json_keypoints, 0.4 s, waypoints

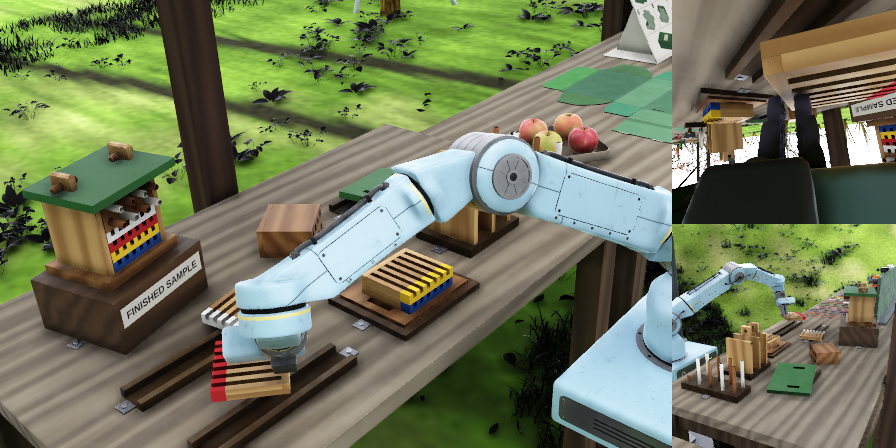R 411 537 94, 42 -39 -82, 66 75 -1, 9. Base. Camera -295 1087 771, 64 -60 -47, -71 -70 -8
{"arm": {"points": [359.9, 583.2, 192.4, 401.2, 526.0, 94.2, 420.4, 547.6, 93.9]}, "base": [0.0, 0.0, 0.000]}

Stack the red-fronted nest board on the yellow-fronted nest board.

{"arm": {"points": [389.9, 564.6, 210.5, 405.6, 496.2, 112.6, 424.5, 503.9, 112.4]}, "base": [0.0, -0.2, 0.000]}
